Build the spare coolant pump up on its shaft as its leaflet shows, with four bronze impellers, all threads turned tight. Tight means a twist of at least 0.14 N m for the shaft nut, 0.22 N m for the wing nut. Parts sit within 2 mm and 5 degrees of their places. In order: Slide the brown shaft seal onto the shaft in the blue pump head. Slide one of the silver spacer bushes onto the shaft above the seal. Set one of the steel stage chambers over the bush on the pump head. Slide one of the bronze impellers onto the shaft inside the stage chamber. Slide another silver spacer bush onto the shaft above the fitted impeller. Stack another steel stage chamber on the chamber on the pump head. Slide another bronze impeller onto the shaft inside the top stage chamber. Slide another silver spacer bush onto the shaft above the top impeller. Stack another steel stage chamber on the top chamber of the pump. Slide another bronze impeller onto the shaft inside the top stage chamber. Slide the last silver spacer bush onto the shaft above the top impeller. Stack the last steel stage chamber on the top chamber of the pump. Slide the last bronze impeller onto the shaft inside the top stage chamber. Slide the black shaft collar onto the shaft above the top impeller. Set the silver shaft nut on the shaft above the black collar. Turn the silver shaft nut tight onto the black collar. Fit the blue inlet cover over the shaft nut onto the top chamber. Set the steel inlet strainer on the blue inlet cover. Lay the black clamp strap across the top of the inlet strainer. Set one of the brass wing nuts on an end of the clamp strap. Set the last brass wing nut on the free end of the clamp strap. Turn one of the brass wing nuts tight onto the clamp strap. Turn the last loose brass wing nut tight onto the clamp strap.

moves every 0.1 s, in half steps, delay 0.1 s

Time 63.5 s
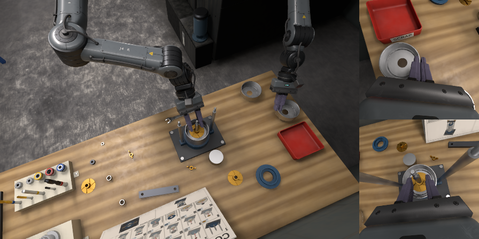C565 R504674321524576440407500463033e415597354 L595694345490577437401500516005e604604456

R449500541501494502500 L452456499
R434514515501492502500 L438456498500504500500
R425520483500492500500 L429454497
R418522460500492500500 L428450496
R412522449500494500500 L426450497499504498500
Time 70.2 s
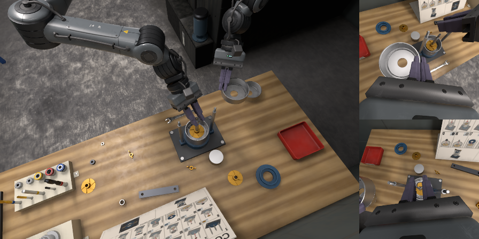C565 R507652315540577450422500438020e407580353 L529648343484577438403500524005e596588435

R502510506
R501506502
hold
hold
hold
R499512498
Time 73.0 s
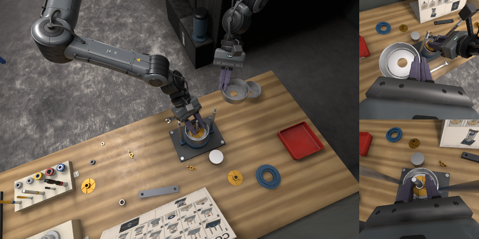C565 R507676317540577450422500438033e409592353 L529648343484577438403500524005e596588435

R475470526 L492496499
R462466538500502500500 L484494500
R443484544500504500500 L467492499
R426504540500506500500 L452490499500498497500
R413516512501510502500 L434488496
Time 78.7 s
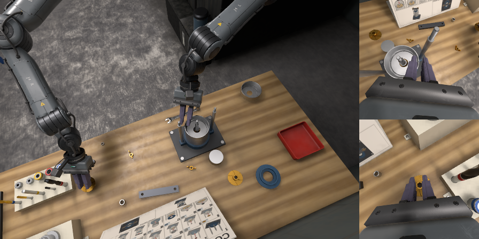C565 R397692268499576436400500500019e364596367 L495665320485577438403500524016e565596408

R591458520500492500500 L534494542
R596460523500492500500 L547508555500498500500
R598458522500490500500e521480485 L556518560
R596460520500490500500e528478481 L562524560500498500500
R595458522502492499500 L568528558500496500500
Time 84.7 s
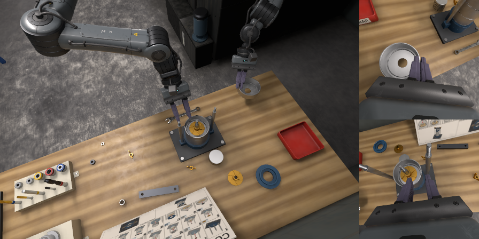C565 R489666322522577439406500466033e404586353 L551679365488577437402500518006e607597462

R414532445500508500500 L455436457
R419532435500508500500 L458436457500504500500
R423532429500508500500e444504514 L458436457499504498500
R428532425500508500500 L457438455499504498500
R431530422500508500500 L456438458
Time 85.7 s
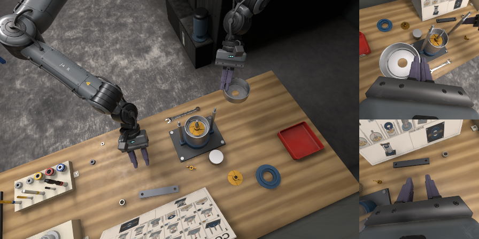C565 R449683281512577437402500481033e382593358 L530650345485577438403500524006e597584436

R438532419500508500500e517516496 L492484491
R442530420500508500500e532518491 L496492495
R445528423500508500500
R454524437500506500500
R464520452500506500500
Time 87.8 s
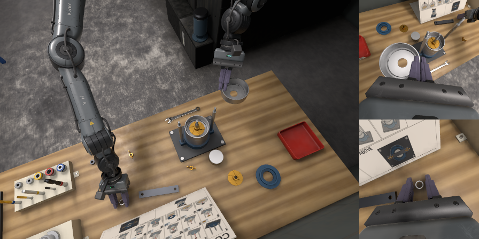C565 R430703251506577436401499490033e405611357 L529648343485576437403500524006e596583435

R500498500500500500467
hold
hold
hold
hold
hold
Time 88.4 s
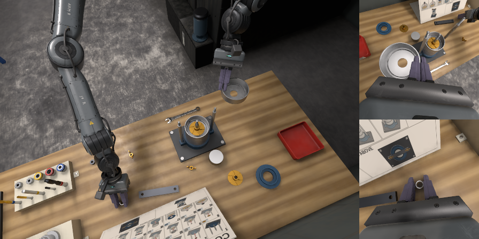C565 R430702251506577436401499490021e404611357 L529648343485576437403500524006e596583435

hold
hold
R502494499
R502480499
R510464505499498498500
R526450518502494499500
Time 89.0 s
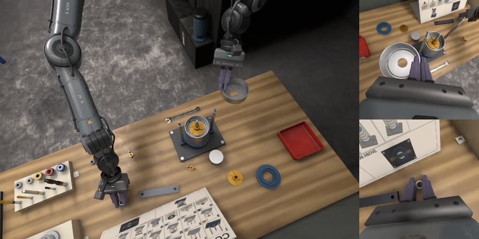C565 R431698251507576436401500489020e401607356 L529648343485576437403500524006e596583435

R547440531502488499500
R568438542500484500500
R580442550500482500500
R582442553500480500500e486452496
R582440553500480500500e490456498
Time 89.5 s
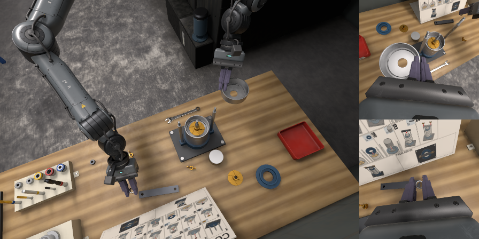C565 R449682264516576437403500475020e391593355 L529648343485576437403500524006e596584435

R581440552502482499500e496462498 L502498499
R581442552503482500500
R582442553501482502500
R584444555500482500500
R582448553500482500500
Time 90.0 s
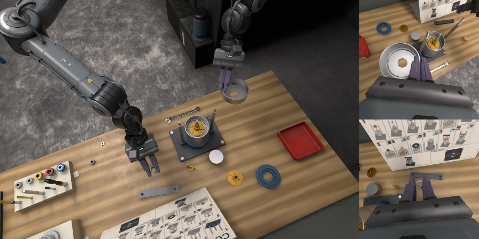C565 R469667277525577441408500460020e392585355 L529648343485576437403500524006e596584435

R584448555500482500500
R585452559500482500500
R584456562500482500500e536470496
R584464565502484499500
R580472569502484499500
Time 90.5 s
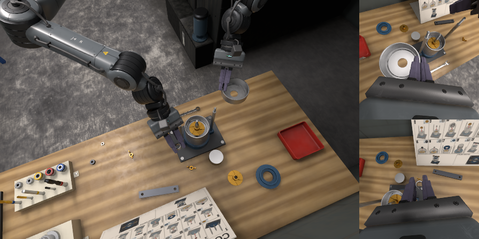C565 R494653296536576447417500444020e401577354 L529648343485576437403500524006e596584435

R572484575500484500500
R554496575500488500500
R533506566500490500500
R516512549
R506512529500496500500
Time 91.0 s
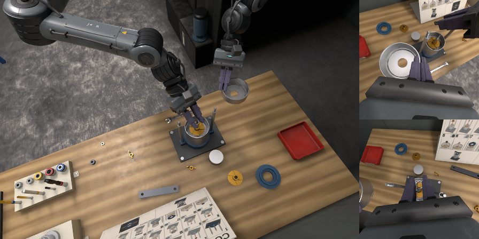C565 R507652314541576451424500435020e406576354 L529648343485576437403500524006e596584435

R503510513
R501506504
R501504502
hold
hold
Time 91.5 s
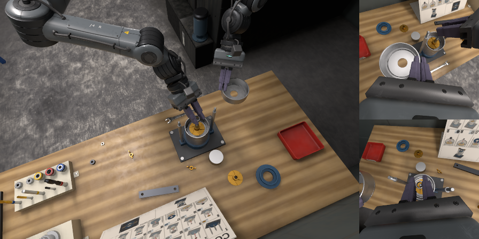C565 R507654317542576451424500435020e406577353 L529648343485576437403500524006e596584435

hold
R499510498
R499524498
R500536500
R502538499e507512499
R502534499e509512498
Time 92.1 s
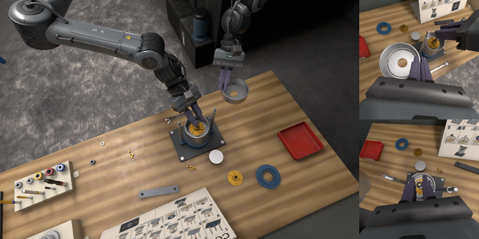C565 R507659316542577451424500435020e407580353 L529648343485576437403500524006e596584435

R500526500
R497528500
R499528498
R502524499
R500516500
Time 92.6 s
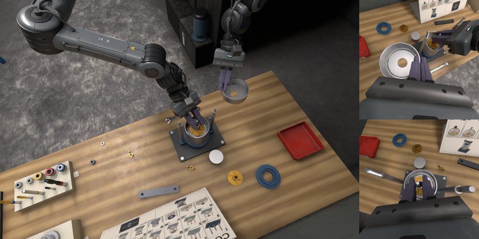C565 R507668316542577451424500435020e408585353 L529648343485576437403500524006e596584435

R500506500
hold
hold
R500502500501500502513
hold
R500502500500500500500
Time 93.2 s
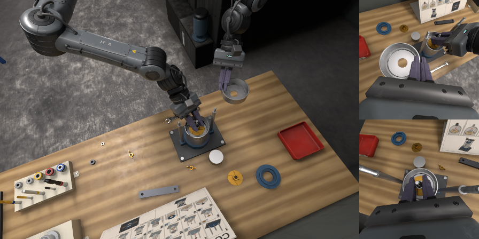C565 R507669316542577451424500435020e408585353 L529648343485576437403500524006e596584435

hold
hold
hold
R497494503
R492486509
R483474517 L494498500
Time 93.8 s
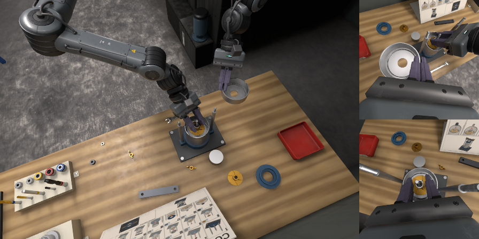C565 R506668317542577451424500434033e407584353 L529648343485576437403500524006e596584435

R472464526 L486496499
R459474529500502500500 L470492499
R444500524500506500500 L451488498e473486462
R428524509500510500500 L431486496500498500500e459482449
R416538482500512500500 L418486494e448482442
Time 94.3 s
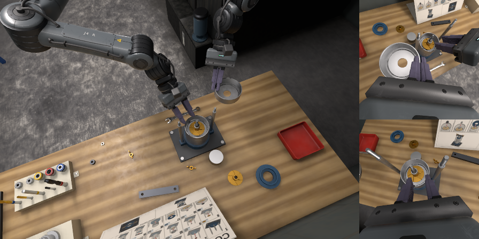C565 R493665323540576449422500438033e395582354 L519646343485577437403500523006e590582427

R418544457500514500500 L412486486
R430548436500514500500e461518510 L413488475
R447548422500516500500 L421492460
R466546411500516500500 L434500444499502498500
R478548406500516500500 L455506435
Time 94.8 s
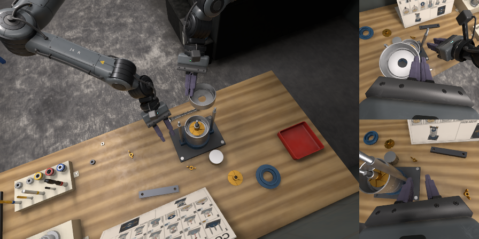C565 R476678305532577444414500450033e388588356 L496645333485577438403500524006e572580411

R488544403500516500500 L478510434
R495542405500516500500 L496512443
R497540408500514500500 L506510455
R498536418500512500500 L509510471
R500530432499512498500 L507510484
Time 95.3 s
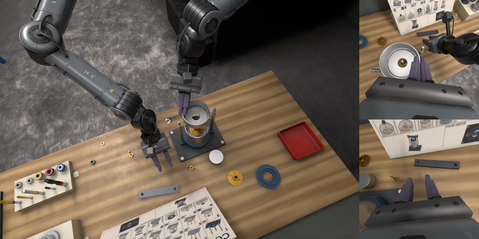C565 R474690279524577441407500462033e401598354 L494648320485577437403500524006e564582406

R501522449499508498500 L503508495
R501514467500504500500 L502504499
R501506483500504500500
hold
hold
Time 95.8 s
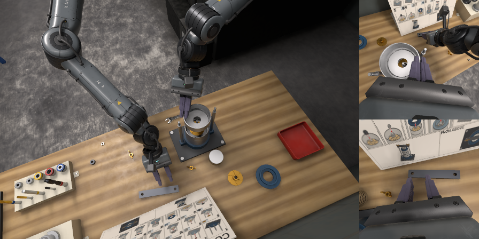C565 R474694271521577440406500467033e408602355 L494649319485576437403500524006e564583406

hold
L500512500
L500528500
R502500499 L500548500
L501558502
L501548502
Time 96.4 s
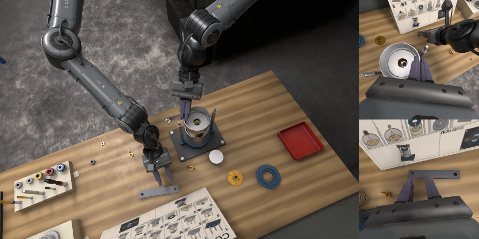C565 R474694271521577439406500467033e408602355 L494658319485577438403500524006e564589406

L500528500
L500516497
L502510499
L501504502
hold
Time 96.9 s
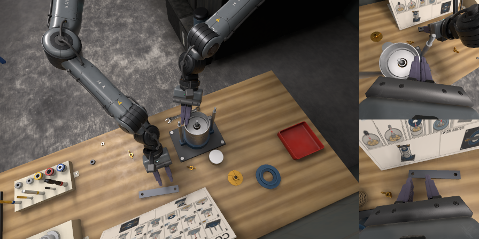C565 R474694271521577439406500467033e408602355 L494664319485576437403500524006e563592406

hold
L500500500500502500511
hold
hold
hold
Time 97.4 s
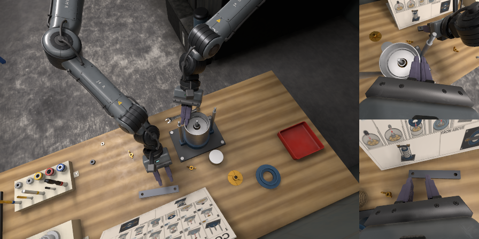C565 R474694271521577439406500467033e408602355 L494665319484576438403500525005e564592406

hold
hold
L500500500
L500488500
L502474499
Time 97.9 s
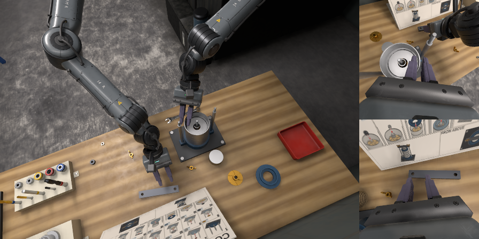C565 R474694271521577439406500467033e408602355 L494663319484576437403500525016e564591406

L509456498500498500500
L521444497502496499500
L549444490502492499500
L574454482500486500500
L592470472500482500500
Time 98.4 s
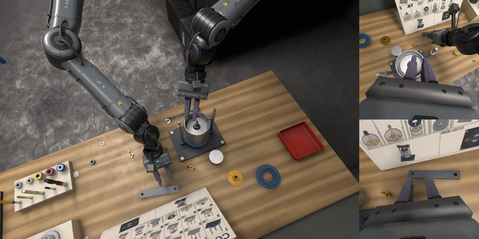C565 R474694271521577439406500467033e408602355 L502651317487577437402500520016e567585407

L599484468500480500500
L603498473500478500500
L606512483500476500500
L608524494500476500500e532502522
Re503494497 L605528503500476500500e535506525
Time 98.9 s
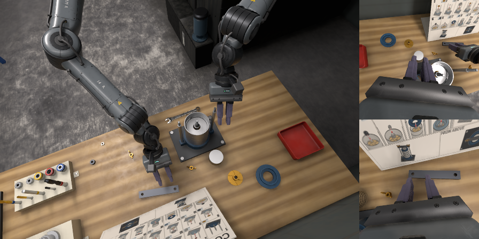C565 R474694271521577439406500467033e408602355 L530650311500577436400500499016e575584413

L603530510500478500500
L603536512500478500500
L602538515500476500500
L601538516500476500500
L601538516500478500500
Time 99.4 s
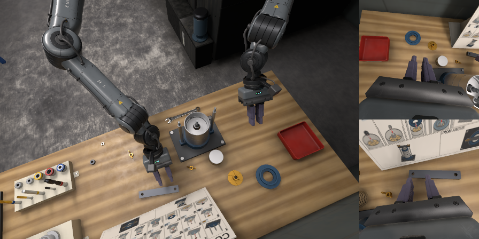C565 R474694271522577440406500467033e409601354 L562661315516577438403500475016e586589422

L599538518500478500500
L601538519499476498500
L601538519499476498500
L598540519500476500500e514512517
L601540519500476500500
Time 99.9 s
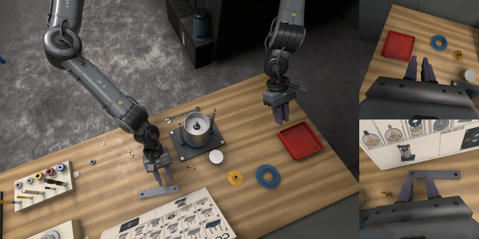C565 R474694271521577440406500467033e409601354 L590672320529577443411500454016e591594428

L597536518500478500500
L591536520500478500500
L577530516500482500500
L560524512500486500500
L541516507500490500500
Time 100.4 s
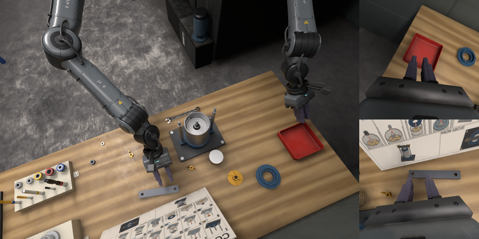C565 R474694271521577439406500467033e409601354 L612680325539577449421500439016e592599430

L522510505500494500500
L510504502
hold
hold
B500501497
B499503486
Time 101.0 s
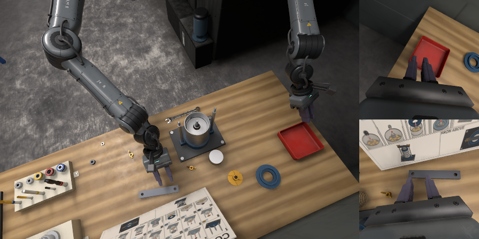C565 R474694271521577439406500467033e408601354 L615682326540577450423500437016e592599430

B498506471
B498509457
B498511446
L500500500 B498513437
B498515431
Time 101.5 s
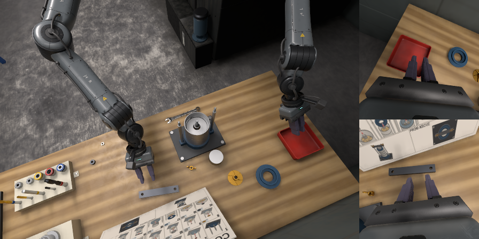C565 R448694274512577437402500481033e394601368 L596682307532577445414500449016e587599411

B498516429
B498515430
B498514435
B498512444
B498509454
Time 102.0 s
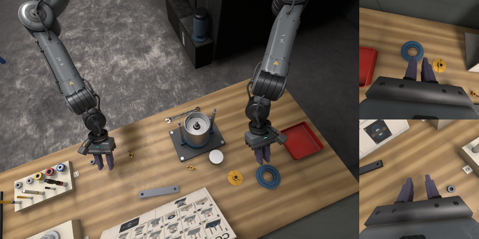C565 R406694288496577436400500507033e378601393 L557682282517577438404500473016e576599385

B499507467
B499504482
hold
hold
hold
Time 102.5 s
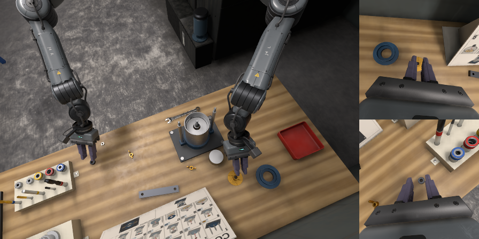C565 R393694296490577437401500516033e375601400 L543682276512577437402500481016e572599379

hold
hold
hold
R498508494 L500512500500500500517
R494516487 L499526498
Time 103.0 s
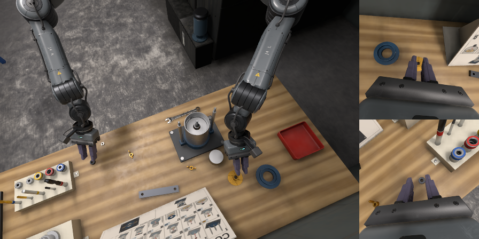C565 R393694295490577437401500516033e375601400 L543682276512577437402500481016e572599379

R491530484 L496542498
R490536482 L496550498
R494532490 L496542501
R497522497 L497526500
R499512498
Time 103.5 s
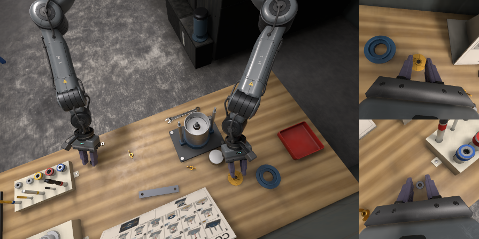C565 R391702292490577437401500516033e381608398 L542693276512577437402500481033e568605379

hold
L500500500
hold
hold
hold
L500504494
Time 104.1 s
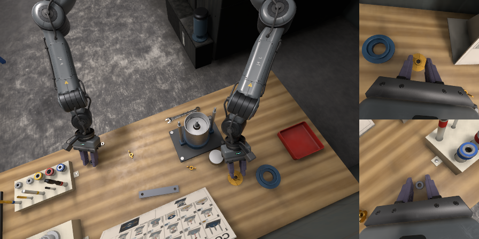C565 R391703291490577437401500516033e382609398 L542694276512577437402500481033e567606379

L501512486
L501524483
L501532486
L501526492
L500518497
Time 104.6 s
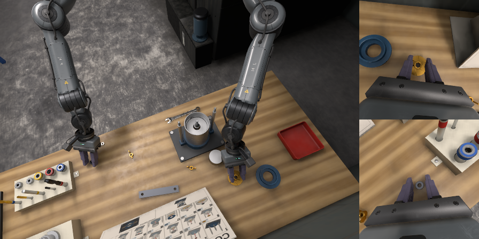C565 R391702291490577437401500516033e382609398 L543700272512577437402500481033e560611378

hold
L500502500
hold
hold
R500500500500500500467 L500500500499500498467
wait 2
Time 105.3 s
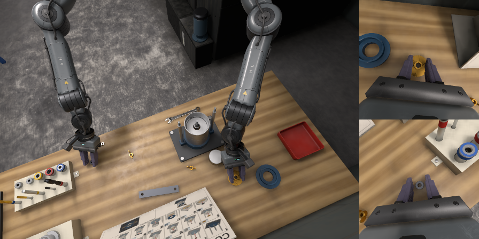C565 R391702291490577437401500516033e382609398 L543701272512576437402500481033e560611378

hold
hold
hold
hold
hold
R500494500 L500494500
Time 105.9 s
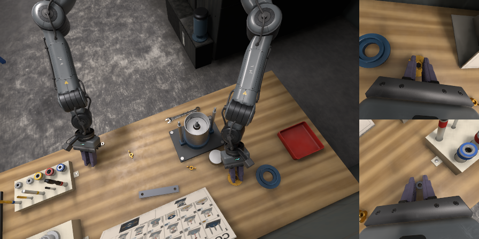C565 R391703291490577437401500516021e382609398 L543701272512576437402500481019e560611378

R500484500 L500482500
R506470500500498500500 L500462500
R515460503500494500500 L496438501500502500500
R533456508500488500500 L487422509
R559454513500482500500 L470414520501498502500
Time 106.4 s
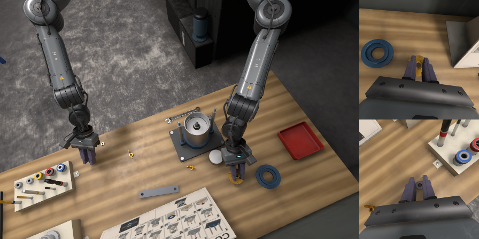C565 R393695292492577436401500513021e379604398 L542690273512576436402500482019e564606378

R577454516500476500500 L458416531501494502500
R585452519500474500500 L452422539500492500500
R585450519500472500500 L448428547500492500500e503464497
R585450519500472500500 L445432552500490500500e492464494
R586450521502472499500e503460495 L445436555502490499500
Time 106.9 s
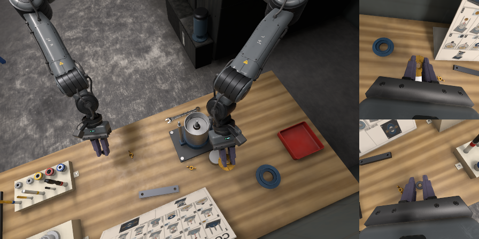C565 R418681298509576436401500486021e374593399 L528667285516576437403500475019e570593378

R586450521502472499500 L444440561502490499500
R586448521500472500500 L445444568500490500500
R586450521500472500500 L448450571500492500500e474472491
R586450521500472500500 L452458573500492500500e467454489
R586448521500474500500 L455472573503492500500e460442490
